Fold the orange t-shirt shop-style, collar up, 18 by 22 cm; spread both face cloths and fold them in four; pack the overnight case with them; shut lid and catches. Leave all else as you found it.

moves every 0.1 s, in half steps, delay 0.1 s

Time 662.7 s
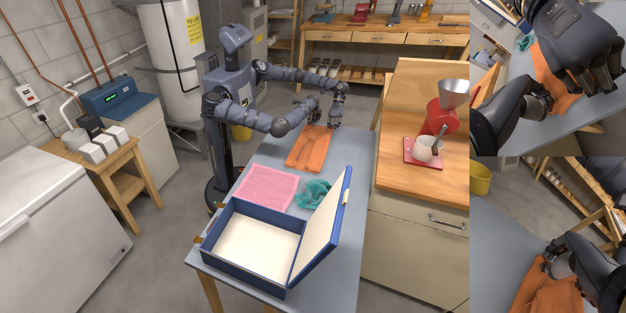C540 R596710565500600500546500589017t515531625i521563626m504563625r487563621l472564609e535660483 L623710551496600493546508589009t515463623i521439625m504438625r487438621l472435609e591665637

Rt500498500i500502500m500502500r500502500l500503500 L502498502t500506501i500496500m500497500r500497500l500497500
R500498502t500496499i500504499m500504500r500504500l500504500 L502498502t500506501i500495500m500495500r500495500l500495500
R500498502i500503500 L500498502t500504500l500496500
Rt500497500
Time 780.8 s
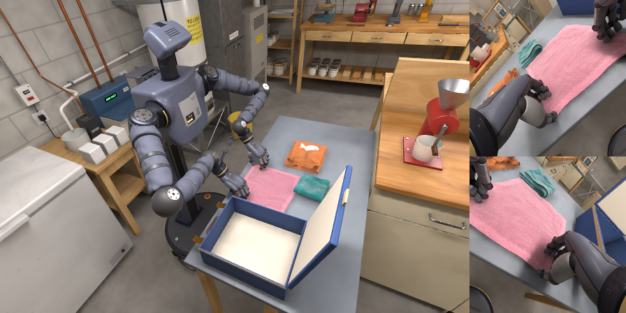C540 R484712432502600499591497459032t515524623i521570625m504571625r487568622l472570610e433644369 L508712477502600498423503564034t515477624i521429625m504428625r487431622l473429609e524653566

R502504498t501506499i500496499m500498500r500498500l500499500 Lt501492499i500505499m500503500r500503500l500502500
R500504498498500498500i500497500m500498501l500498500 L502504500l500502500
R502504498t500503500i500497500m500498501r500497500l500497500 L502504500t500497500i500504500m500503500r500503500l500503500
Ri500497500m500498500 L502504500500500498500t500497500i500504500m500503500r500503500l500503500
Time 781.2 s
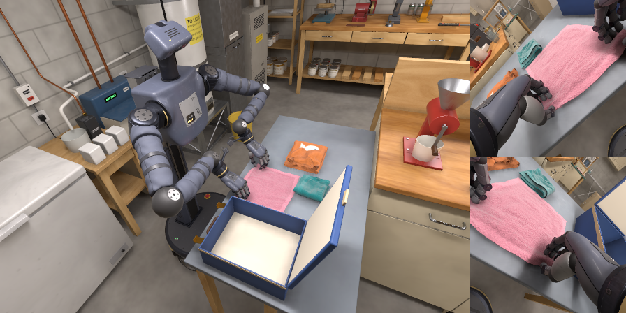C540 R485712431503600499591496459019t516533622i521566624m504568624r487566622l472568610e433645369 L509712476502600498423503564018t516466622i521434624m504432624r487434622l473432609e524654566

Rt500503500i500497500m500498500r500498500l500497499 L502504500t500497499m500503500r500503500l500503500
Rt500503500i500496500m500497500r500498500 Lt500497499i500504499m500503500r500503500l500503500
R500504500r500498500l500498500 L502504500t500497499m500503500l500503500
R502504498t500503499i500496499m500497500r500497500l500498500 Lr500502500
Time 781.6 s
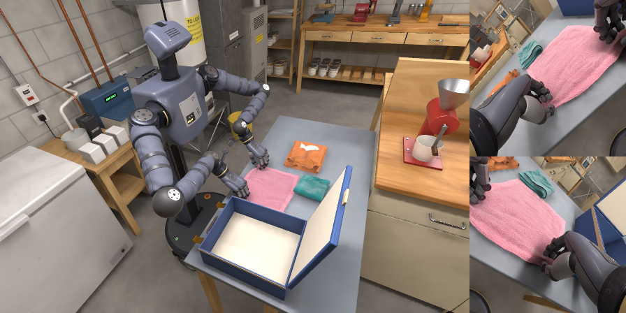C540 R485712431504600498591496459013t516536622i521564625m504565624r487563622l472564609e433645369 L509712476503600497423504564012t516463622i521437624m504435624r487438622l473435609e524654566

Rt500503499i500496499m500497500r500497500l500497500 Li500502500
L502502500t500498500i500502500m500501500l500501500
R500504500500500500500 L502502500500500500500r500501500
R500504498t500503500m500498500r500499500 Lt500498500i500502500m500501500l500501500
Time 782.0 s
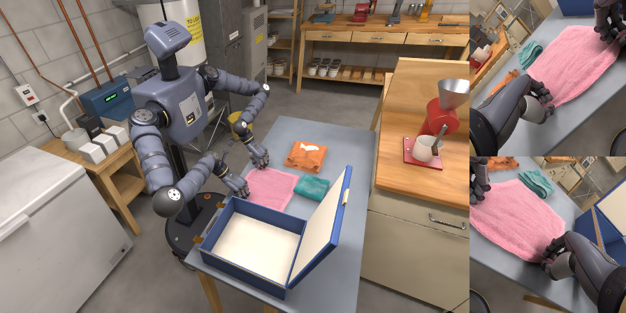C540 R486712431504600498591496459009t516538622i521560624m504563624r487560622l472562609e433645369 L510712475503600497423504564009t516462622i521439624m504437624r487439622l473438609e524654566

R500504498l500499500 L502504500t500497500i500502500m500501501r500502500l500501500
Ri500498500r500499500 Lm500502500l500501500
R502504498t500504499i500497500m500498500r500498500l500498500 Lt500497499i500503499r500502500l500502500
R502504498500500500500m500497500 L502504500500500500500t500496499m500502500r500502500l500502500
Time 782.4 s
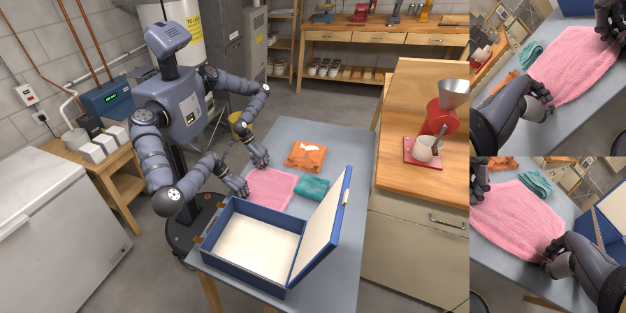C540 R486712431504600498591495459008t516538622i521560624m504562624r487559622l472561609e433645369 L510712475504600497423505564007t516461622i521440624m504439624r487441622l472439609e524654566

R502504498
R502504498t500505499r500499500l500499500 L504504500i500502500
Ri500497499r500499500 Ll500501500
R502504498500502500500m500498499l500499500 Li500503500m500502500r500501500
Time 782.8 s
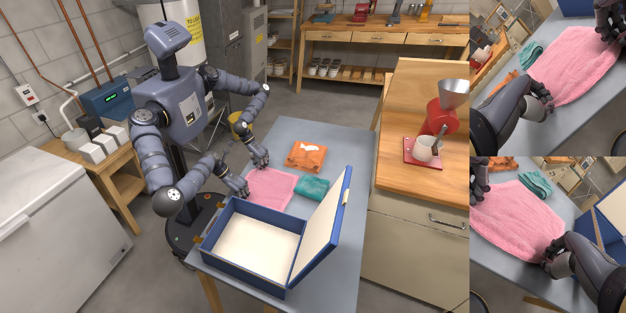C540 R486712431505600498591495459006t516538623i521558624m504560624r487557622l472559609e433644369 L510712475504600497423505564004t517460622i521442624m504440624r487443622l472441609e524654566

Rt500506498m500497499r500499500 L502504500t499497499l500501500
R502504498500500500500r500499500l501499500 Lt499496499l500501500
Rm500498500 Li500503499m500502500r500501500
Ll500501500
hold
L502504500500500500500t499495499r500501500
Ri500497499
Ll500501500
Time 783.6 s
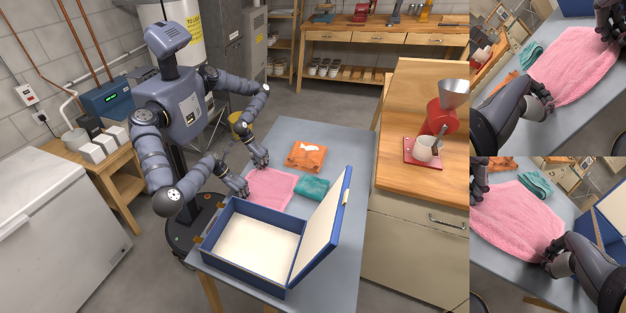C540 R486712431505600498591495459004t517539623i521558624m504558624r487556622l473558609e433645369 L510712475504600496423505564002t517459622i521442624m504442624r487445622l472443609e524654566

Li500504499m500502500r500501500
Lt499495498
hold
Li500505499l500501500
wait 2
R500500500 L500500502m500502499r500501500
R498494500 L498494504t499494498
R496492500500500502500 L496492504
R494492503 L494492503502500502500m500501500
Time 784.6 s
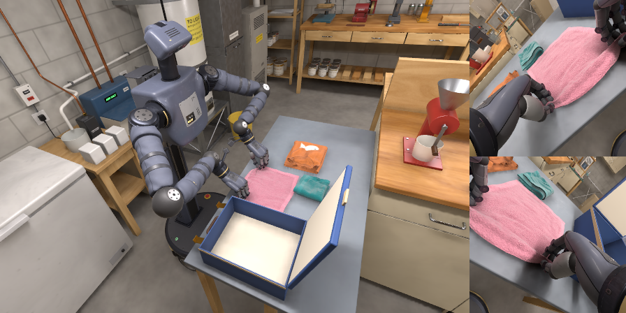C540 R486711431505600498591495459004t517539623i521558624m504558624r487556622l473558609e433644369 L510711475504600497423505564001t516459623i521443625m504444624r487447622l472445609e524654566

R493492505500500502500 L492492503502500504500
R493492505502500504500 L492492503502500504500
R493494505502500504500 L493494505t500494498
R491494505502500504500 L491494505502500502500
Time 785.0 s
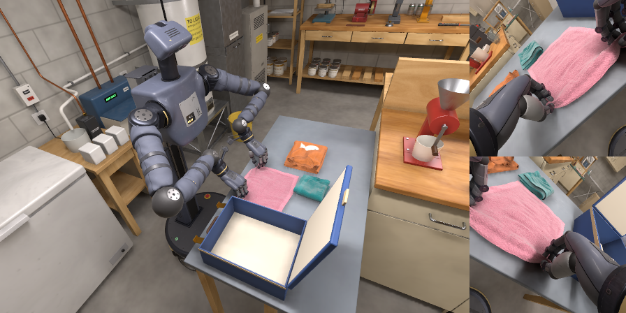C540 R485710432503600499591497459004t517539623i521558624m504558624r487556622l473558609e433644369 L509710476502600498423503564001t516459623i521443625m504444624r487447622l472445609e524653566

R492492503500500504500 L493492505502500504500
R494490503500500504500 L494490503502500504500m500501500
R498486502502500504500e506484497 L498486500502500504500
R502480500502500504500 L502480498502500504500l500501500
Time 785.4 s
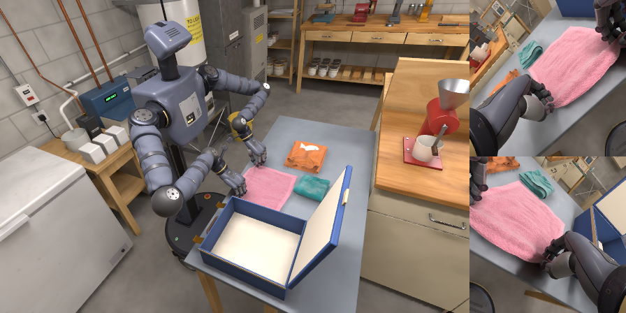C540 R483708432500600500591500459004t517539623i521558624m504558624r487556622l473558609e433642368 L507708477500600500423500564001t516459623i521443625m504444624r487447622l472445609e525652565

R506476497503500506500 L506476497505500506500i499505498
R507476495503500506500 L507474495505500506500e513480492
R511476493503500506500 L509476495503500506500e511478491
R513476492503500506500 L513476492503500506500
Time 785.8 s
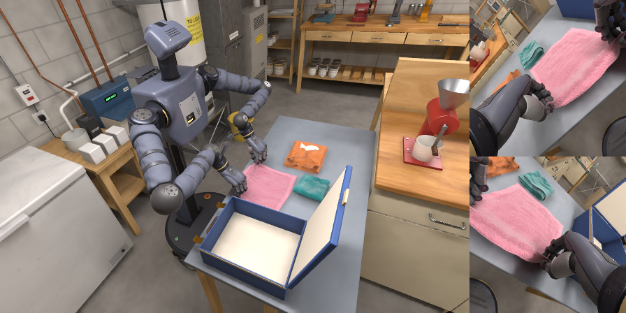C540 R484703432497600502591504458004t517539623i521558624m504558624r487556622l473558609e433639367 L508703476496600502423496564001t516459623i521443625m504444624r487447622l472446609e526649564

R519478490505500507500 L519478490503500508500
R525480487505500507500 L523482487503500508500
R530482484505500507500 L528484485503500508500
R532484482503500508500 L530484484505500507500
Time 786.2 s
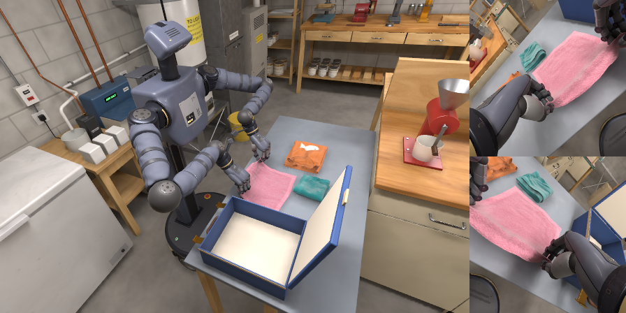C540 R488699430492600505591510459004t517539623i521558624m504558624r487556622l473558609e434634366 L512699474491600504423491564001t516459623i521443625m504444624r487447622l472446609e528645563

R532486482503500506500 L534484482505500506500
R532486482505500506500e506478499 L532486482503500506500
R532486482505500507500 L532484482503500508500
R534484482503500508500 L532486484505500507500
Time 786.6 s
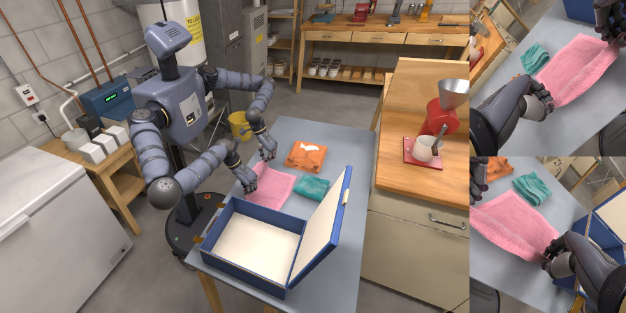C540 R495695426486599508590516459004t517539623i521558624m504558624r487556622l473558609e435629366 L519695470485599507424484563001t516459623i521443625m504444624r487447622l472446609e530641560

R534484482503500508500 L532484482505500507500i500505499
R530486482505500506500 L530486484503500506500e508480485
R519490490502500504500 L519492490500500504500e505486491
Lt500493498m500501500r500501500
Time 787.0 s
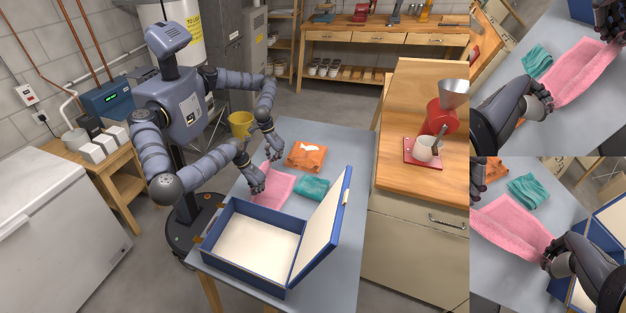C540 R501692423481598510589522460004t517539623i521558624m504558624r487556622l473558609e436627366 L525692467481598510425479563001t516459623i521443625m504444624r487447622l472446609e532639558

hold
hold
Li500506498m500502499r500501500l501501500
hold
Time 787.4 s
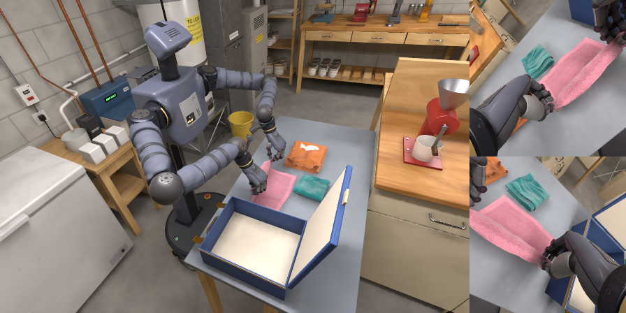C540 R502692422480597510589522460004t517539623i521558624m504558624r487556622l473558609e437627366 L526692467480597510425478563000t516459623i521443625m504445625r487448622l472446609e532638558

R500502500
R498502500
R498502500
hold
hold
